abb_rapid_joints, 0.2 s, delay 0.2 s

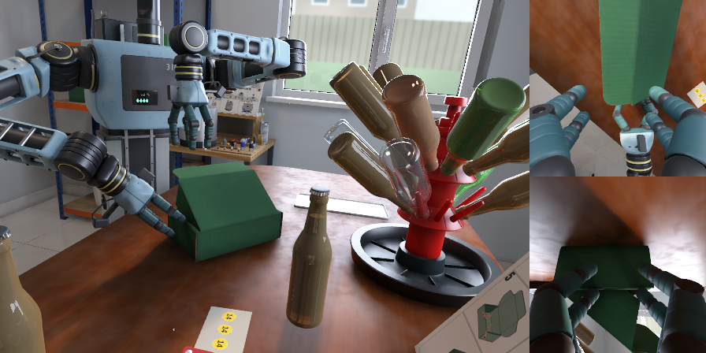R joints 51 62 -70 110 -73 52 31, 421 -105 816, 1 72 -69, -100 1 0, 46, tips 19 -31 131, 19 31 131, -19 32 131, -19 -32 131. L joints 103 15 -87 108 -81 93 93, 363 -25 971, 9 0 -100, 100 0 9, 73, tips 18 44 131, 19 -45 131, -19 -45 131, -19 44 131. Torso joints 621. Base. Camera 1085 -387 1136, -74 61 -29, 61 79 7
T_ROB_R: MoveAbsJ [50.9,61.6,-69.9,110.3,-73.4,51.6,31.3], vmax, fine, tool0;
T_ROB_R: g_MoveTo 46.5;
T_ROB_R: Set_thumb [18.5,-31.3,131.1];
T_ROB_R: Set_index [18.6,31.4,131.0];
T_ROB_R: Set_middle [-18.6,31.7,131.3];
T_ROB_R: Set_ring [-18.6,-32.2,131.5];
T_ROB_L: MoveAbsJ [102.6,15.1,-86.7,107.9,-81.4,92.7,93.1], vmax, fine, tool0;
T_ROB_L: g_MoveTo 72.8;
T_ROB_L: Set_thumb [18.4,44.2,130.6];
T_ROB_L: Set_index [18.6,-44.8,131.4];
T_ROB_L: Set_middle [-18.6,-44.5,131.4];
T_ROB_L: Set_ring [-18.6,44.3,130.7];
Set_torso [621.2];
Set_base [0.0,0.0,0.0];

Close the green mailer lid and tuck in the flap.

T_ROB_R: MoveAbsJ [51.0,60.6,-70.8,109.4,-74.9,52.1,32.2], vmax, fine, tool0;
T_ROB_R: g_MoveTo 47.3;
T_ROB_R: Set_thumb [18.5,-31.5,131.1];
T_ROB_R: Set_index [18.6,32.0,131.0];
T_ROB_R: Set_middle [-18.6,37.7,132.3];
T_ROB_R: Set_ring [-18.6,-39.7,131.5];
T_ROB_L: MoveAbsJ [99.3,14.4,-81.7,106.0,-65.4,96.7,94.6], vmax, fine, tool0;
T_ROB_L: g_MoveTo 73.2;
T_ROB_L: Set_thumb [18.4,43.9,130.6];
T_ROB_L: Set_index [18.6,-44.2,131.4];
T_ROB_L: Set_middle [-18.6,-44.2,131.4];
T_ROB_L: Set_ring [-18.6,44.1,130.7];
Set_torso [620.3];
